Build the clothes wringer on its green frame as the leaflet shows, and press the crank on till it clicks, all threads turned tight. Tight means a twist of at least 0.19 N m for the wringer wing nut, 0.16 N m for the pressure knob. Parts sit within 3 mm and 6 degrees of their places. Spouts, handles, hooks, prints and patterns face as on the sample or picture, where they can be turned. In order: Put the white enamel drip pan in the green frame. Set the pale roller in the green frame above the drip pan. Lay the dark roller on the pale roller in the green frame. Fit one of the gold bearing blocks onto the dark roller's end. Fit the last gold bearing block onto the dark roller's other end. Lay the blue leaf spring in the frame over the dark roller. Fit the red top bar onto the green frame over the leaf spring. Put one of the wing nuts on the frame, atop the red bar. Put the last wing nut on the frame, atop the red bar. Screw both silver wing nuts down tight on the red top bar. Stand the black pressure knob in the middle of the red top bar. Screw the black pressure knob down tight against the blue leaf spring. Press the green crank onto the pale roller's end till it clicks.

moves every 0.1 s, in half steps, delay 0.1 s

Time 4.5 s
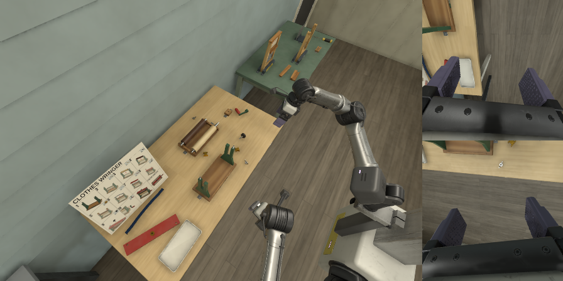C558 R590691405470595489537522590094e677683411 L559704294501598522567515428094e545680206

hold
R500498500 L500498500
R500492500e500492500 L500492500e500492500
R500484500e500482500 L500482500e500482500
R500474500e500474500 L500474500e500474500
R500468500e500468500 L500468500e500468500
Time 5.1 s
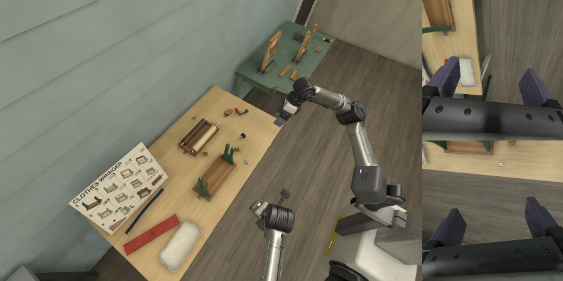C558 R590689405470595489537522590094e677682411 L559702293501598522567515428094e545678206

R500460500e500460500 L500460500e500460500
R500452500e499454498 L500452500e500454500
R500446500e496452497 L500446500e501452502
R500448500e496454497 L500448500e501454502
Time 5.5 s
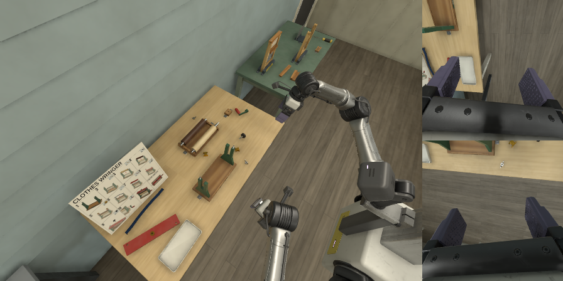C558 R590681405470595489537522590094e677674411 L559694293501598522567515428094e545670206

R500454500e499456498 L500454500e501456502
R500460500e500460500 L500462500e500460500
R500460500e500460500 L500462500e500460500
R500462500e500460500 L500462500e498460501
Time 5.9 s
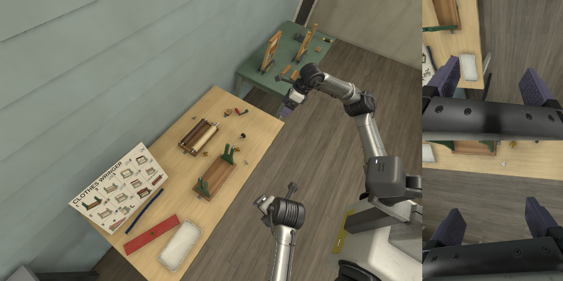C558 R590671405470595489537522590094e677664410 L559684293501598522567515428094e545661206

R500458500e500458500 L500458500e500458500
R500460500e500458500 L500458500e500458500
R500460500e500460500 L500460500e500460500
R500460500e500460500 L500460500e500460500
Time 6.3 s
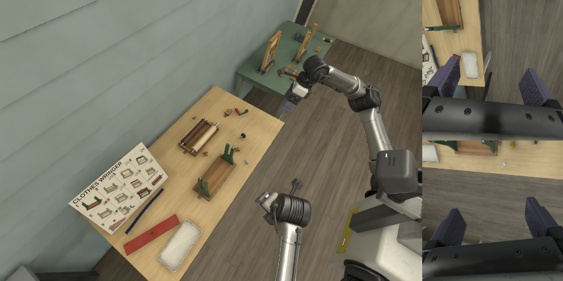C558 R590663405470595489537522590094e677656410 L559676293501598522567515428094e545653206

R500460500e500460500 L500462500e500460500
R500460500e500460500 L500460500e500460500
R500460500e500460500 L500460500e500460500
R500460500e500460500 L500460500e500460500
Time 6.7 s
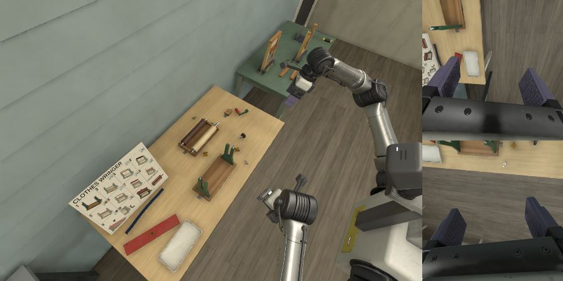C558 R590655405470595489537522590094e677648410 L559668293501598522567515428094e545644206

R500460500e500458500 L500458500e500458500
R500460500e500458500 L500458500e498458501
R500456500e500456500 L500456500e498456501
R500454500e500456500 L500456500e500454500
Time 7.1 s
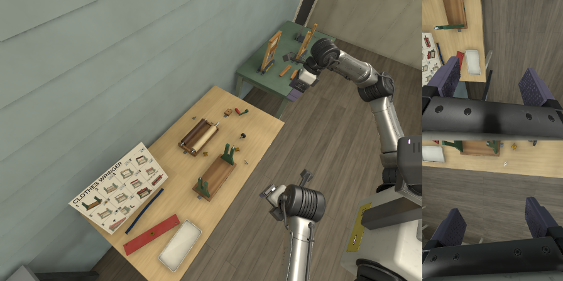C558 R590646405470595489537522590094e677639410 L559659293501598522567515428094e545636206

R500456500e500456500 L500458500e500456500
R500458500e500458500 L500458500e500458500
R500458500e500458500 L500458500e500458500
R500456500e500456500 L500456500e500456500
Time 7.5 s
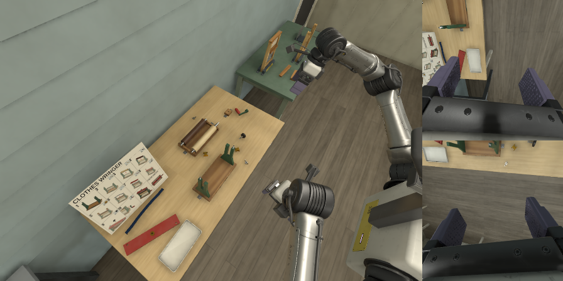C558 R590637405470595489537522590094e677630410 L559650293501598522567515428094e545627206

R500456500e500456500 L500456500e500456500
R500458500e500456500 L500458500e500456500
R500458500e500456500 L500456500e500456500
R500456500e500456500 L500456500e500456500
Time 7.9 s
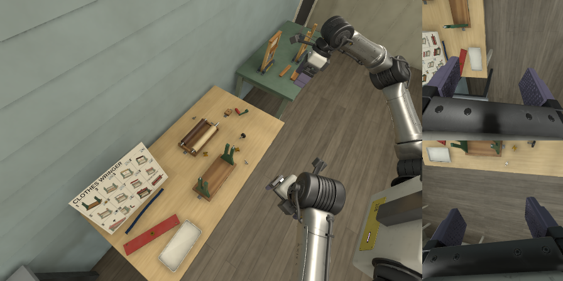C558 R590628405470595489537522590094e677621410 L559641293501598522567515428094e545618206

R500456500e500456500 L500456500e500456500
R500458500e500458500 L500458500e500458500
R500462500e501460502 L500462500e500460500
R500468500e502462504 L500468500e497462499
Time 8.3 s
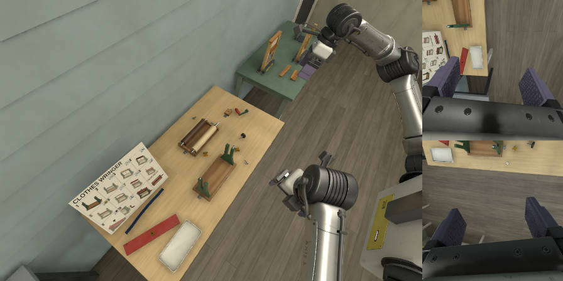C558 R590619405470595489537522590094e677612411 L559632293501598522567515428094e545609206

R500476500e504470503 L500476500e497470499
R500486500e501484502 L500486500e500482500
Re500496500
hold
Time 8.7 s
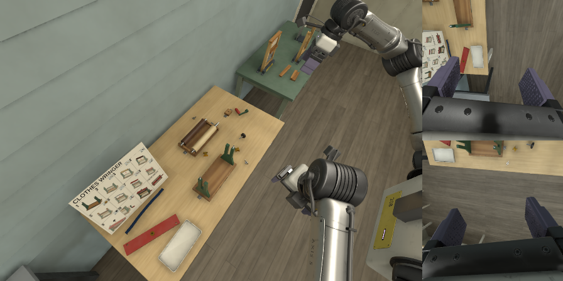C558 R590614405470595489537522590094e677606411 L559627294501598522567515428094e544603206

hold
B501500500
B506500501
B514500502
B525500503
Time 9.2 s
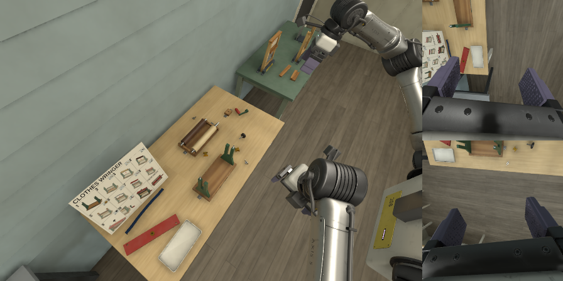C558 R589614405470595489537522590094e676606411 L559627294501598522568515428094e544603206

B535500504
B544500506
B552500507
B559499508
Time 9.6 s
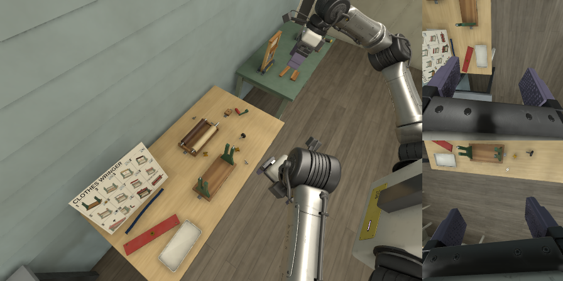C558 R577614412470595488535522591094e664606419 L548627300501598522568515429094e534603212

B564499508
B568498509
B571498509
B573498510
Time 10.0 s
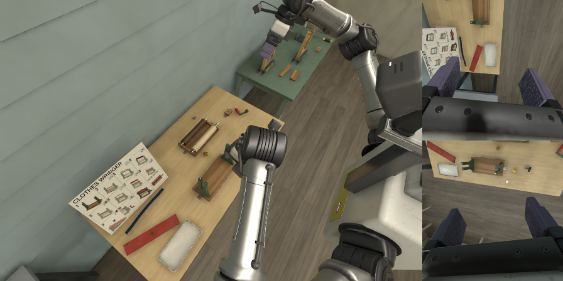C558 R553614425470595488533522592094e640606434 L526627312500598522570515430094e515603224

B572497510
B571496509
B568496508
B563496508
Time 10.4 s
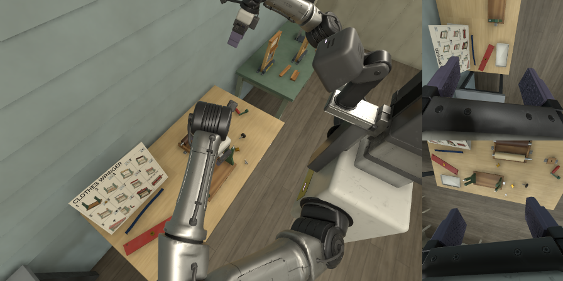C558 R525614440471595487531522593094e612606452 L502627327500598522572515432094e493603238

B556496508
B550496507
B542497506
B533498504
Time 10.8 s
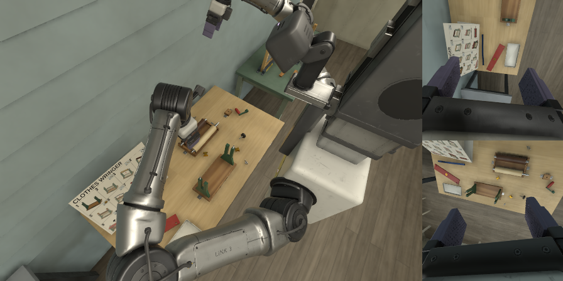C558 R503614453471595486529522593094e589606466 L481627339499598522573515434094e475603250

B523498503
B513498502
hold
hold
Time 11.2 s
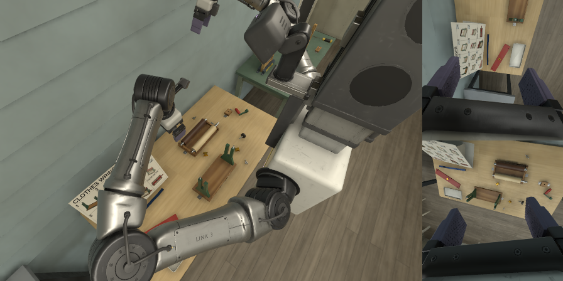C558 R493614458471595486528522593094e579606472 L473627344499598522574515435094e467603255

hold
hold
hold
E497507
E487528
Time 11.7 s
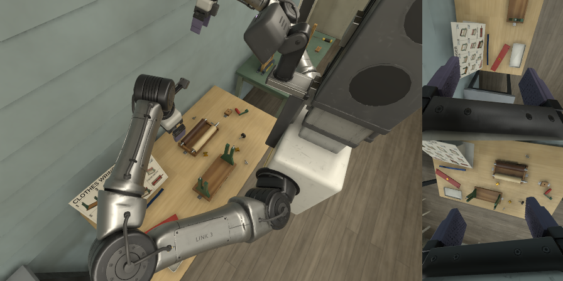C558 R493614458471595486528522593094e579606472 L473627344499598522574515435094e467603255

E475554
E467572
E468569
hold
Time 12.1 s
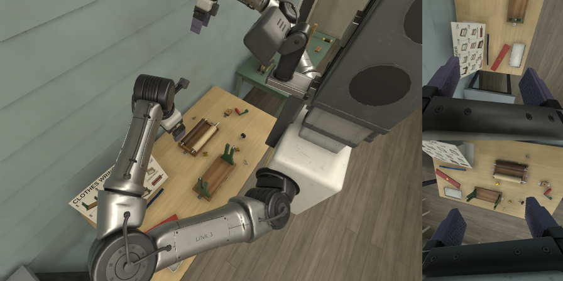C558 R493614458471595486528522593094e579606472 L473627344499598522574515435094e467603255

hold
hold
hold
hold
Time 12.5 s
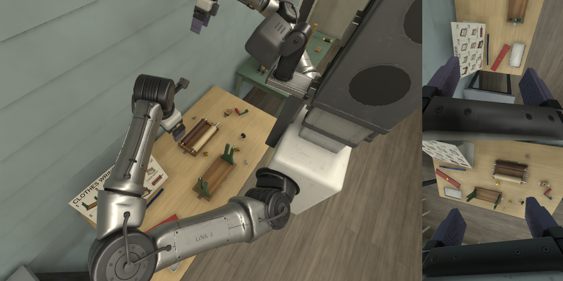C558 R493614458471595486528522593094e579606472 L473627344499598522574515435094e467603255

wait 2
L501506497500504500460
L500514496500508500460
L499526491498514501460
L499536487498520501500
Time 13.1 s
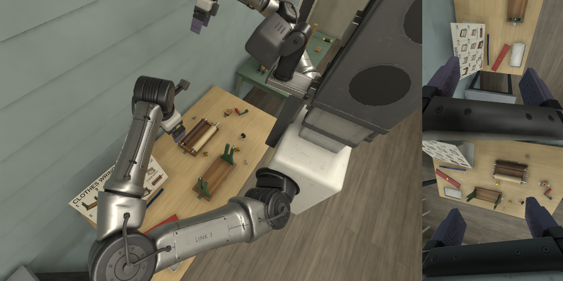C558 R493614458471595486528522593094e579606472 L473628343499598522572515433094e466604254

L497550480498528501460
L498560478498534501460
L499566475496538500466
L499568475496538500500
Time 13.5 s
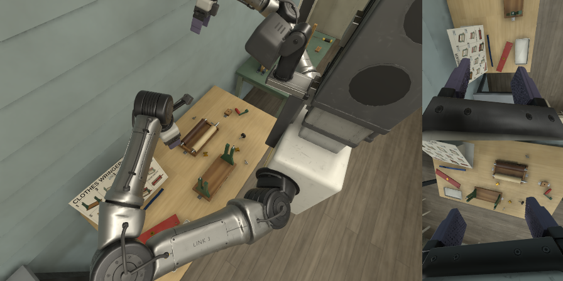C558 R493614458471595486528522593094e579606472 L472638340503598520558515420061e465610251

L499568475496538500500
L497568476498538501500e501534478
L496570474498540501500
L498570473497540502500
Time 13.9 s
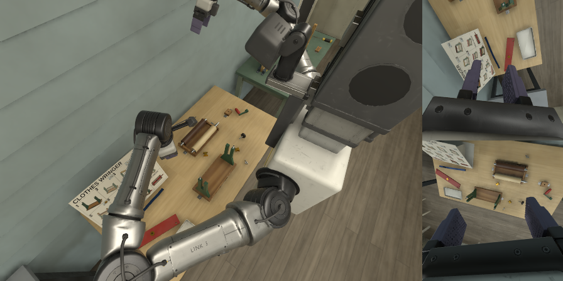C558 R493614458471595486528522593094e579606472 L472652335507598516534513407036e464618246

L498570473496538500500
L498570473496538500500
L496570474498540501500
L499568475498540501500
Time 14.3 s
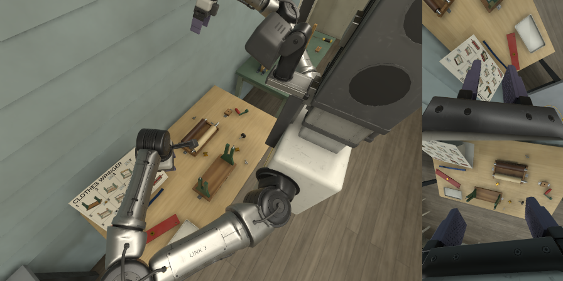C558 R493614458471595486528522593094e579606472 L472666329511599511507511401036e465626242

L498568473497540502500
L498568473497538502500e505524485
L496568474497538502500e504522488
L496570474497538502500e504524491
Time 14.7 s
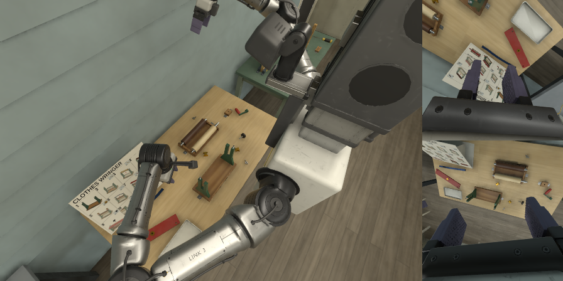C558 R493614458471595486528522593094e579606472 L471681324512599507478509403036e466633239

L496570474496538500500e503526489
L498568473496540500500e503522489
L496566474498540501500
L496568474498538501500
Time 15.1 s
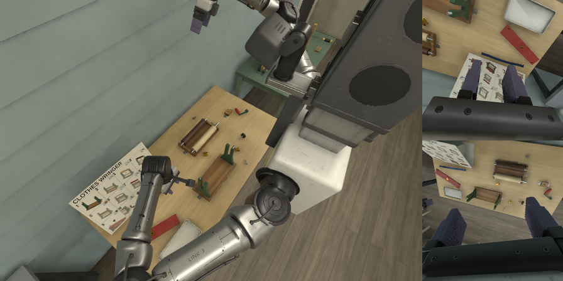C558 R493614458471595486528522593094e579606472 L470695318513599500452506412036e466638237

L496570474497538502500
L496568474497538502500
L496568474497540502500
L496568474497538502500
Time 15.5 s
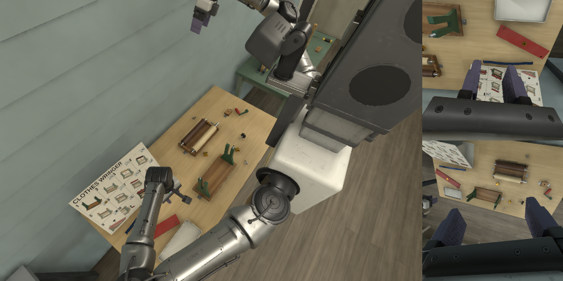C558 R493614458471595486528522593094e579606472 L470709313511599495430504429036e467643236

L496570474497540502500
L496570474498540501500
L496568474498538501500e499518505
L496568474497538502500e497518507
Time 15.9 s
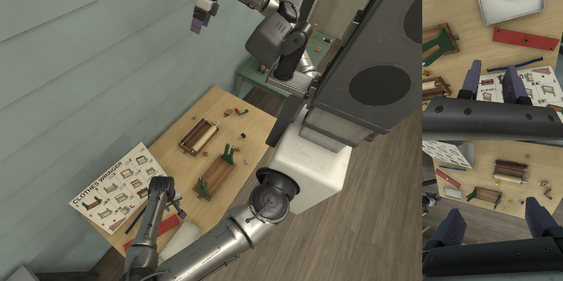C558 R493614458471595486528522593094e579606472 L469724308508599490413503452036e467648236

L494568475497538502500e496520509
L496568474497540502500e496518509
L494568475498540501500
L496568474498538501500
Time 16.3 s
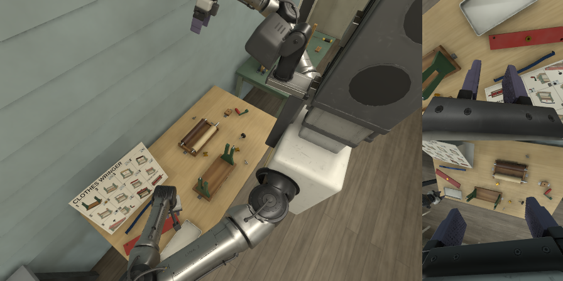C558 R493614458471595486528522593094e579606472 L468738302504599486403501477036e466652238

L496570474497538502500
L494568475497540502500
L494568475497540502500e501532509
L496568474497538502500e505536504
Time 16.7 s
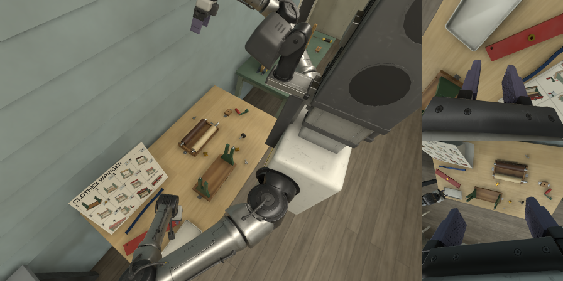C558 R493614458471595486528522593094e579606472 L467753297499599484400500506036e466657240

L497568476498538501500
L495566477498538501500e505536509
L494566475497538502500e508538505
L497564476497536502500e507536507
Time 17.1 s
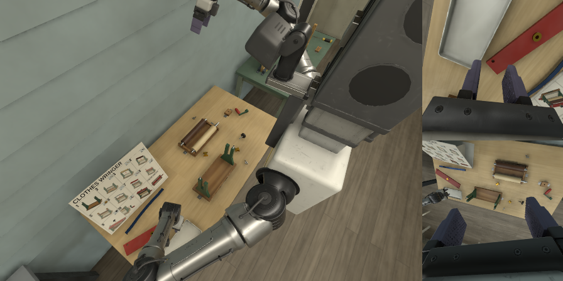C558 R493614458471595486528522593094e579606472 L466767292494598483406500533036e467664242

L497554480498532501500
L496542486498524501500
L496530490498516501500
L499520494498510501500
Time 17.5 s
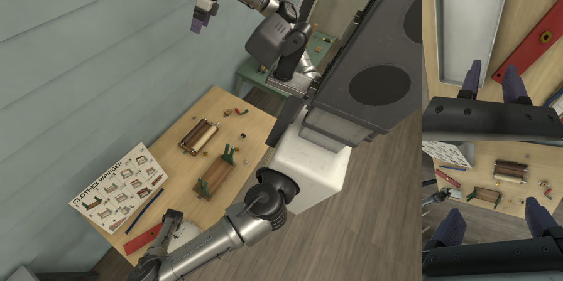C558 R493614458471595486528522593094e579606472 L465778288489598483415500553036e467670243

L500508496500506500500
hold
hold
L500500500
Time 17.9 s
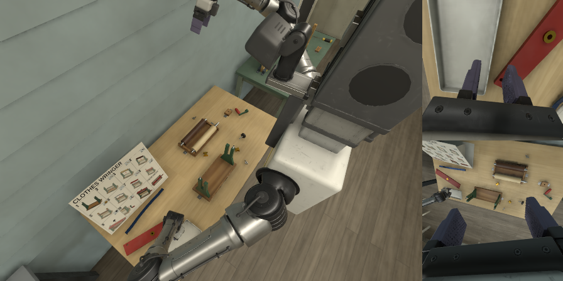C558 R493614458471595486528522593094e579606472 L465781287488598483418500558036e467671244

L500502500
L498508497
L497518495
L495530491
L495540491
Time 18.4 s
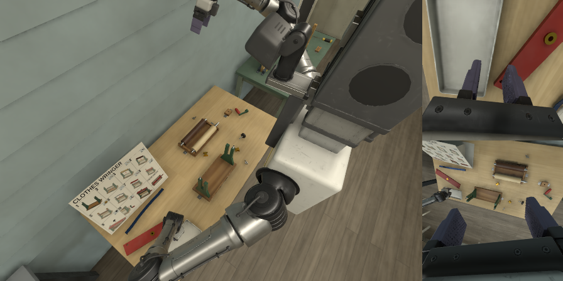C558 R493614458471595486528522593094e579606472 L464783286488598483418500558036e468672245

L494546490
L494548490
L495542491
L496532493500500500464
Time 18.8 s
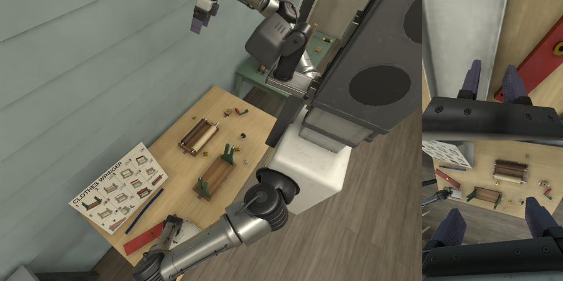C558 R493614458471595486528522593094e579606472 L463792284488598483418500558036e468678248

L497520495
L499512498
hold
L500502500
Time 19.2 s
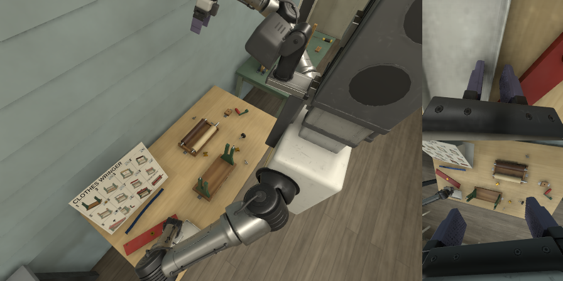C558 R493614458471595486528522593094e579606472 L463797283488598483418500558023e469681250

hold
hold
hold
hold
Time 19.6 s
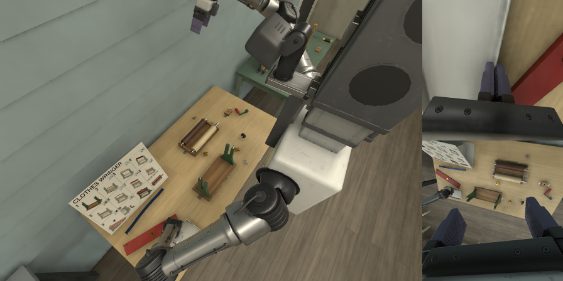C558 R493614458471595486528522593094e579606472 L463797283488598483418500558003e469681250

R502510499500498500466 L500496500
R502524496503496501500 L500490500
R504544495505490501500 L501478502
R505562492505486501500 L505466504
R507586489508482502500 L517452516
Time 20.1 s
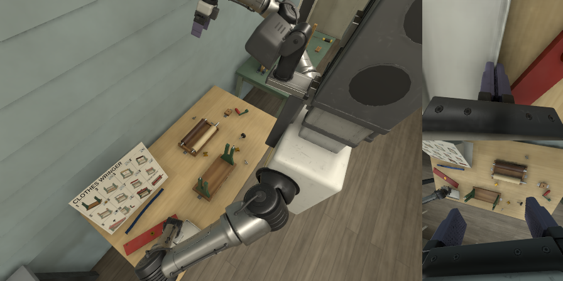C558 R493619457471595487524521595090e580608473 L463795283488598483418500558003e469680249

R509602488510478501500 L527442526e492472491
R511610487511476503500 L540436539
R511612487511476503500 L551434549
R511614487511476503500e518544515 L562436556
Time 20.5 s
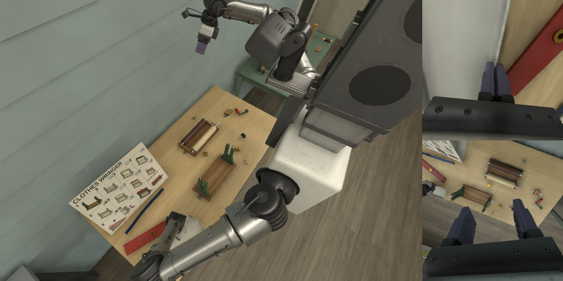C558 R495638455472595489510514598060e584618477 L468784288488598483418499558003e467674246

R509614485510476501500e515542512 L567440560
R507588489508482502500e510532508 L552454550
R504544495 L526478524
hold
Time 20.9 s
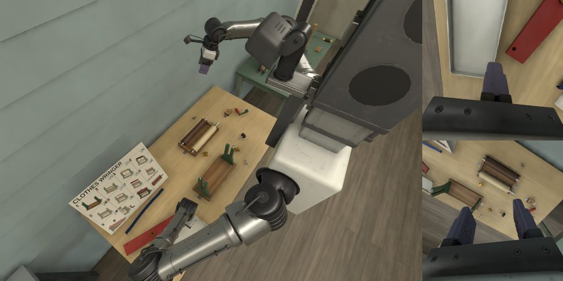C558 R497661452472596491494507600060e587626480 L480771300488598483418500558000e466673248

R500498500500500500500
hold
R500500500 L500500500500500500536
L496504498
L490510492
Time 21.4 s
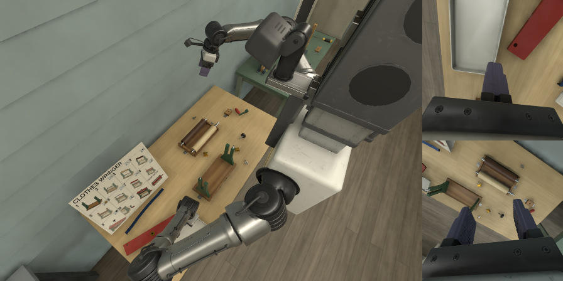C558 R497662452472596492493507600060e587627480 L481771300488598483418500558000e466673249

L482518485
L476524480
L472528477
L471530476500502500500
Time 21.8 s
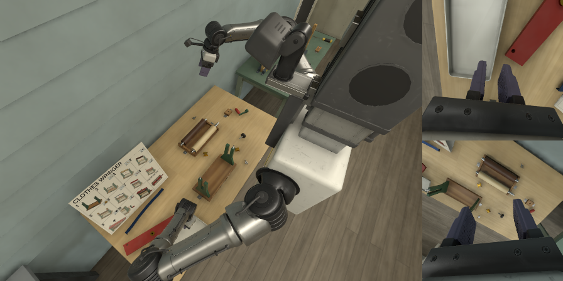C558 R497662452472596492493507600060e587627480 L478774298488598483418500558027e466673248

L474524481
L482516485
L490508492
L496504498
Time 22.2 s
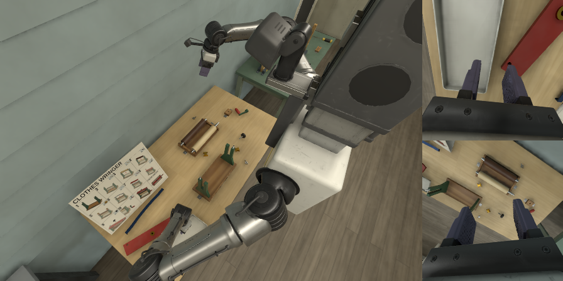C558 R497662452472596492493507600060e587627480 L473779294488598483419500558036e467674247

hold
hold
L499508498
L499520498
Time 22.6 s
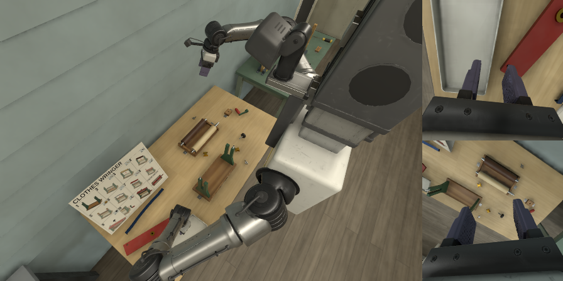C558 R497662452472596492493507600060e587627480 L472780293488598483419500558036e467674247

L498534497
L495544496
L493550493
L493552493
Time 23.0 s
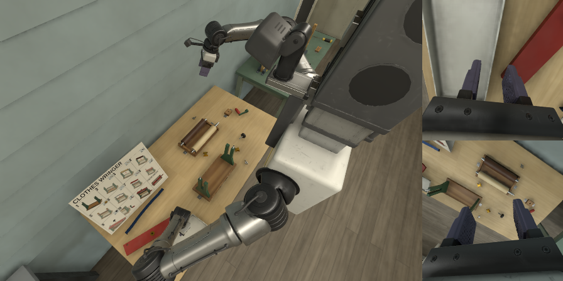C558 R497662452472596492493507600060e587627480 L471787292488598483419500558036e467677249

L496544493500498500500
L497532495500498500464e500516519
L497520495
L496514498
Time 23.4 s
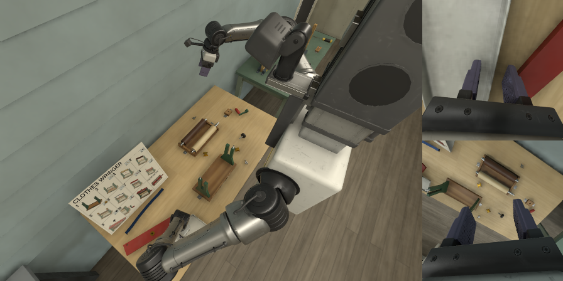C558 R497662452472596492493507600060e587627480 L470795291488598483418500558036e468683253

hold
hold
hold
hold
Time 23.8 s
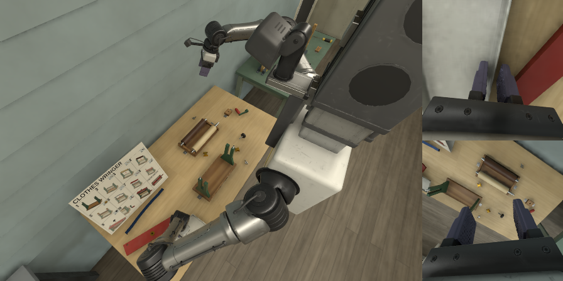C558 R497662452472596492493507600060e587627480 L470797291488598483418500558014e468683254

hold
hold
R502510499500498500500 L500496500
R502522496503496501500 L500490500
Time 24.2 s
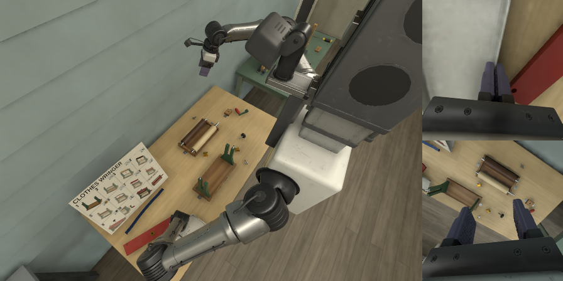C558 R497662452472596492493507600060e587627480 L470797291488598483418500558003e468683254

R503544493505490501500 L503478501
R505564492505486501500 L507464503
R508586490507482500500 L519448512
R508600486510478501500 L529436520
